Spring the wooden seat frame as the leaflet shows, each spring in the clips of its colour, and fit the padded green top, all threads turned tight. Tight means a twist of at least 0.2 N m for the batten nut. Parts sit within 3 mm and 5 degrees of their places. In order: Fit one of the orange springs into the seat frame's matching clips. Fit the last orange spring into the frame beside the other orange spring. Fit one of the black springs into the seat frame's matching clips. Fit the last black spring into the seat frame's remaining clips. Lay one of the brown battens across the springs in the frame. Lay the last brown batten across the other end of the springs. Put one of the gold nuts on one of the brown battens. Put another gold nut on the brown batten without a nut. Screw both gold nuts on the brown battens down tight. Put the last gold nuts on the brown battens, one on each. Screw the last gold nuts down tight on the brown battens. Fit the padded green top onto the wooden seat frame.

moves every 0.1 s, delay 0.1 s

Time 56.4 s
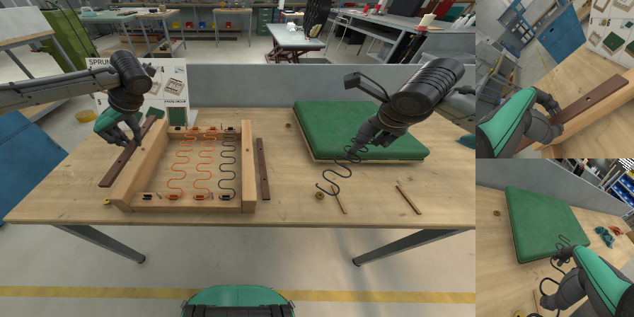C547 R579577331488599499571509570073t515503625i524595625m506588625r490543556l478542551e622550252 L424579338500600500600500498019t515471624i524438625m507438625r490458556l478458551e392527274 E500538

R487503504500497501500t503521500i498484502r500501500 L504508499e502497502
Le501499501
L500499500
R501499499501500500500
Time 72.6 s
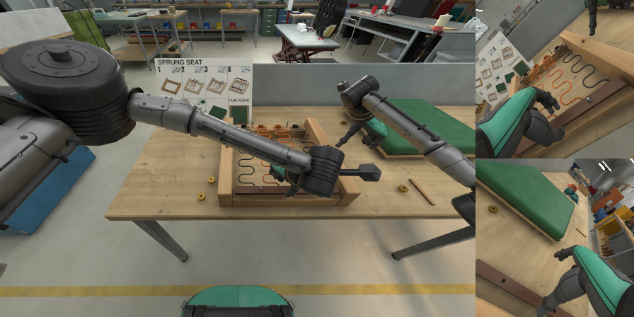C546 R605596355499600500600501501096t515489623i524604625m506604625r490540566l479539559e605558274 L536595312500600501500501400034t514478625i524429625m506429625r490459563l478460557e453524296 E500538

L465476510501500500500r500500502l500500501e463483498
L454482513e454485495
L447487514r500500502
L445491514r500501501l500501501
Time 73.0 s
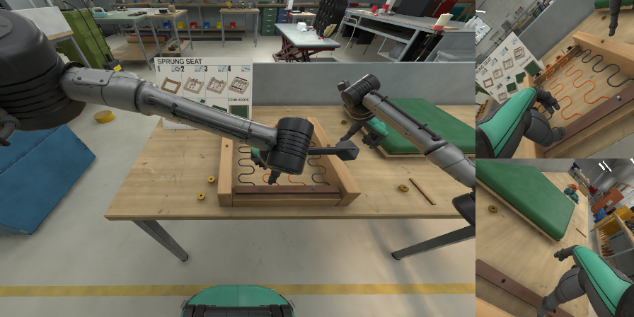C546 R605596355499600500600501501096t515489623i524604625m506604625r490540566l479539559e605558274 L517585318501600502500502400034t514478625i524429625m506429625r490459565l478460559e433517294 E500538

L444496514501500501500
L445498516e447498480
L445502516l501500500e452501477
R500499499 L446507515501499500500e452506474
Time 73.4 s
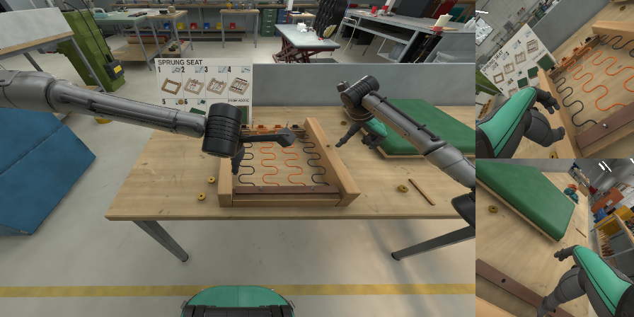C546 R605595355499600500600501501096t515489623i524604625m506604625r490540566l479539559e605558274 L496584323500600503500503400034t514478625i524429625m506429625r490460566l478461559e415516288 E500538

L452515512e462512477
L463526509e475515484
L478534505500500501500e488516494
L491530503
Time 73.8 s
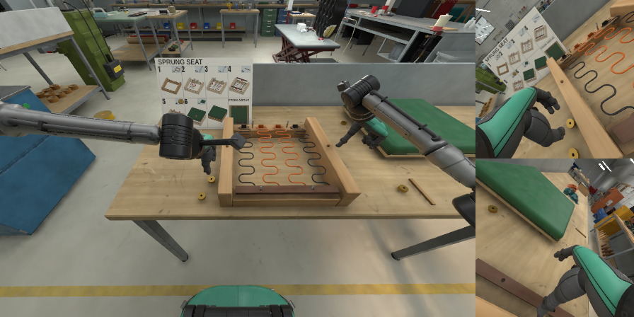C546 R606595355499600500600501501096t515489623i524604625m506604625r490540566l479539559e605559274 L478592328500600504500504400034t514478625i524429625m506429625r490460566l479461559e399521279 E500538

L498522500
L500510500
hold
hold
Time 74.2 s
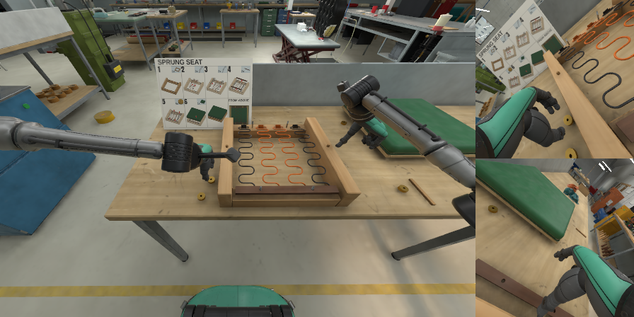C546 R605596355499600500600501501096t515489623i524604625m506604625r490540566l479539559e605558274 L477600329500600504500504400034t514478625i524429625m506429625r490460566l479461559e398525279 E500538

hold
R500510504500500499500 L503507502t501503500i499497500m500497500
R500521507 L504515505
R500531505 L503521504
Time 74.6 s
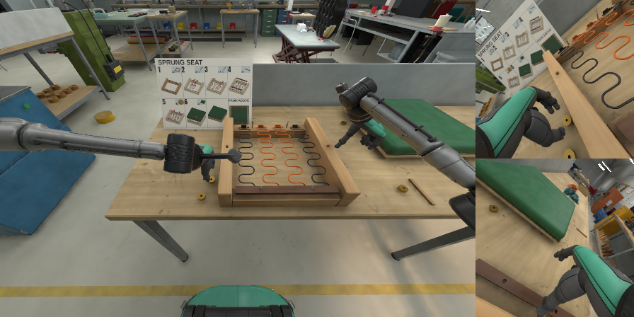C546 R605598356500600500600500501096t515489623i524604625m506604625r490540566l479539559e604559274 L478602329500600504500504400037t515479625i524427625m506428625r490460566l479461559e399526280 E500538

R500534502 L501521502t500501500i500499500
R500529500 L500517500e505507504
R500520500 L500512499e504504503
R500515499501501500500 L500509499500500499500e501503501
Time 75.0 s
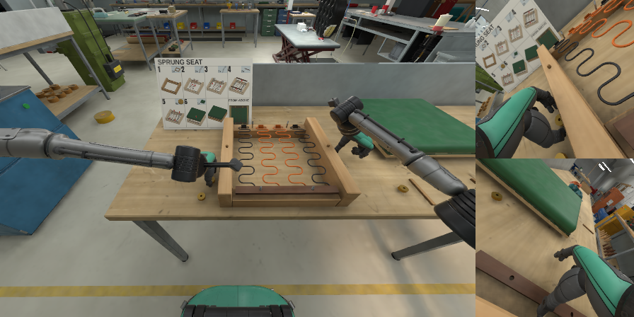C546 R606611357500600499600500501096t515489623i524604625m506604625r490540566l479539559e602563274 L478610330500600504500504400040t515481625i523426625m506426625r490460566l479461559e401530282 E500538

R499512499 L500509499
R499506500 L500506500
R500504500 L500502500
R501503500
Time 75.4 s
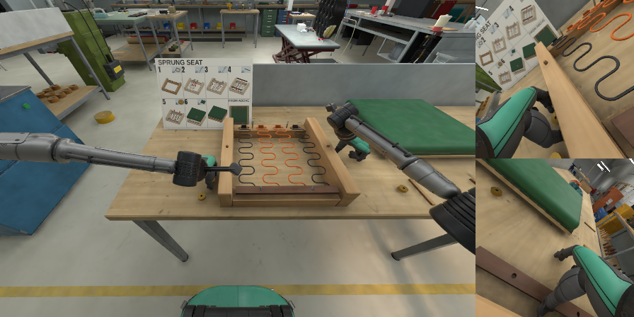C546 R605614357501600500600499500096t515489623i524604625m506606625r490540566l479539559e601565274 L478613330501600504500504400040t515481625i523426625m506426625r490460566l479461559e402531283 E500538

hold
Rm500499501
hold
L501500501
Rm501498501 L501500502
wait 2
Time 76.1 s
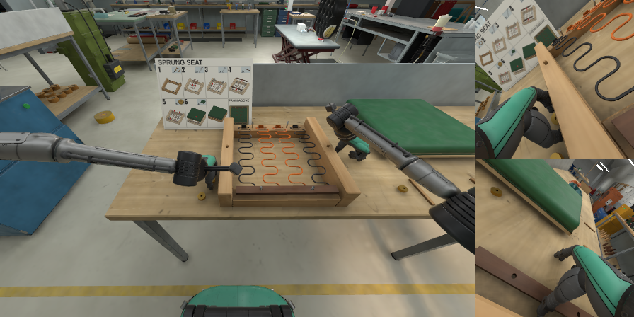C546 R606614357501600500600499500096t515489623i524604625m506605625r490540566l479539559e601565274 L478613331501600504500504400040t515481625i523426625m506426625r490460566l479461559e402531283 E500538

hold
R499501500t500508501i500495500m500493500 Lt500494500i500505500m500506500
R499499500t500513501i500489500m500488500 Lt500488500i500511500m500511500
R498499500t500513501i500488500m500487500 Lt500487500i500512500m500512500
Rt500497501i500488500m500487501 Lt500488500i500512500m500511500
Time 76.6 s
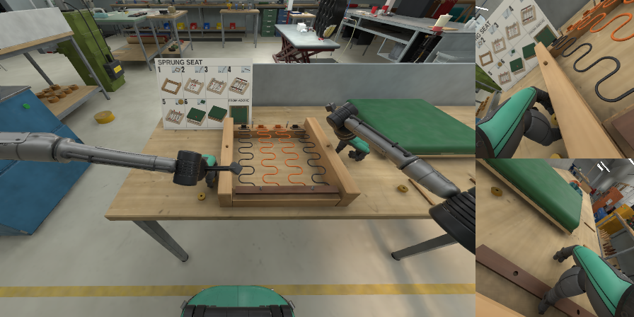C546 R605614357501600500600499500085t515497624i523595625m506597625r490540566l479539559e601565274 L478613331500600503500503400026t515474625i524433626m506434626r490460566l479461559e402531283 E500538

R498500500i500487500m500487500 Lt500497499i500501499m500501499
R498500500i500488500m500488500 Lt501490496i499502498m500504497r500499498l500500498
R497500500i500488500m500488500 Lt502481493i499505497m500508495r500500497
Ri500488500m500488500 Lt501483494l501500497
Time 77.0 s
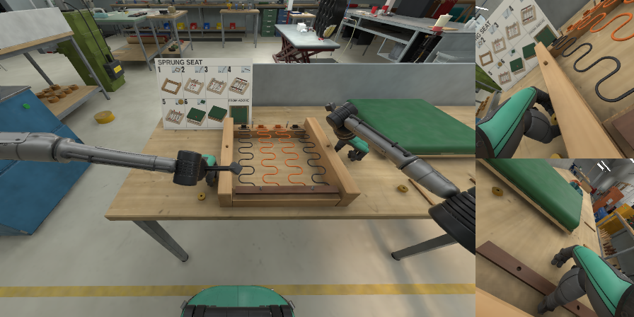C546 R604614357500600500600500500073t515492624i524579625m506581625r490540566l479539559e601565274 L478613331500600504500504400018t516469624i523437625m506436625r490460564l479461558e402531283 E500538

R498500500i500488500m500488500 Lt500488497r500500497
R498500500i500488500m500488500 Lm500509497r500500497l501499498
R498500500i500488500m500488500 Li499505499l500500498
R498501500t500503501i500499500m500497500 L500499500t501487496r500500497l500500498
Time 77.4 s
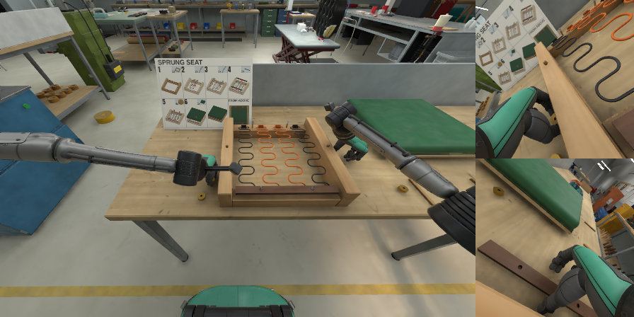C546 R603614357500600500600500500059t515491624i524565626m506566625r490540566l479539559e600565274 L478613331500600504500504400017t515470624i524439624m507436625r491460561l479460555e402531283 E500538

R498501500t500513502i499497499m500498499r500500499l500500499 L500497500
R498501499t501522502i499494497m500496497r500500497l500500497 L500494500m499508497r500500497l500499498
R498500499t501525501i499490497m499492497 L500492500
R498500500t501519500r500500497 L500491500
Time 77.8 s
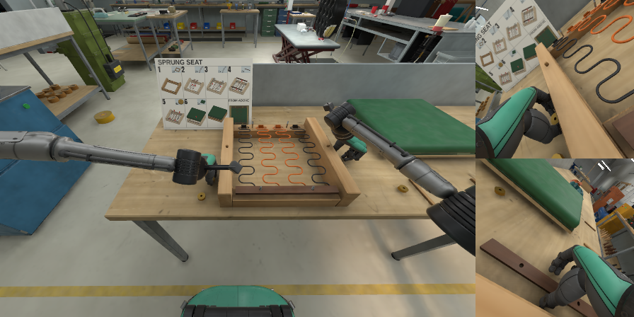C546 R602614357500600500600500500041t515505626i523560624m506562623r490540564l479539557e600565274 L478612331501600504500504400017t515469624i524438625m506436625r491460558l479460553e402531283 E500538

R499501500t500513499i499496499m500496499r500500497l501501498 L500490500r499499499l500499498
R499502500t500510498i500496499m500496499l501501498 L500489500
Rt501519495i499493500m500490499r500500497l501501498 L500488500
R499501500t501518495i498484498m499485498r500501497l500500498 L500488500r500499499
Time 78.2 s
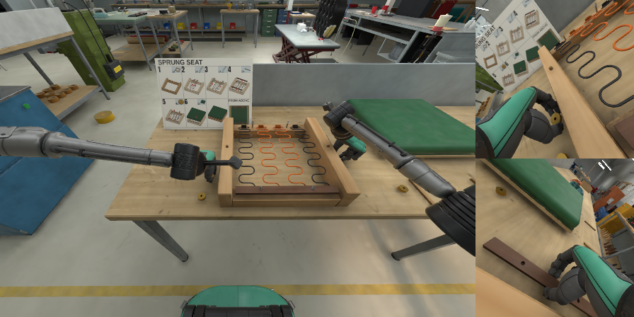C546 R602614357500600500600500500020t515519625i523554623m506554622r490540561l479540555e600565275 L478607331500600504500504400017t515469624i524438625m506436625r490459557l478459551e400529282 E500538

R499501500i497483497m499486498l500500498 L501489500
R498502500t501518496i497483495m500486497r500501497l500500498 L501491500
R497503499i497486495m501490497l500501498 L500495500r500498499l500499500
R497504499t502519496i498489496m500493497r500501498
